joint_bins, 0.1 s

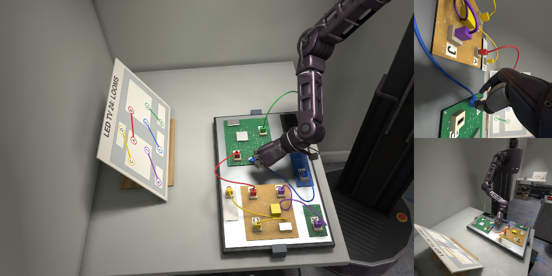R joints 6 35 -39 83 159 70 -128, 401 -347 84, -16 -59 -79, 97 -26 0, 9, tips 13 24 105, 13 55 106, 5 37 62, -8 34 55, -18 33 50. Torso joints 924. Base. Camera 1019 -71 1040, -50 -38 -78, -55 83 -6

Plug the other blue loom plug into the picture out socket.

127 125 132 122 125 123 127 27 128 128 128 128 128 128 128 128 128 128 128 128 128 128 128 128 128 128 128
